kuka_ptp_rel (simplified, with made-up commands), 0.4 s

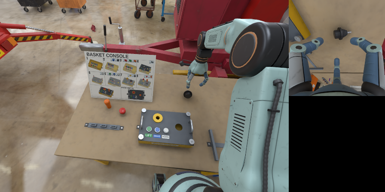R joints 2 39 79 -2 64 42, 553 -26 146, -13 -4 -99, 73 -68 -7, 77, tips 0 -47 147, 40 23 147, -40 23 147. Torso joints 309. Base. Camera 42 217 701, 57 5 -82, 10 -100 0

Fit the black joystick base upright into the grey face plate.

PTP_REL {A1 1.91, A2 10.43, A3 -10.13, A4 3.47, A5 2.53, A6 20.92}
GRIP(77.2)
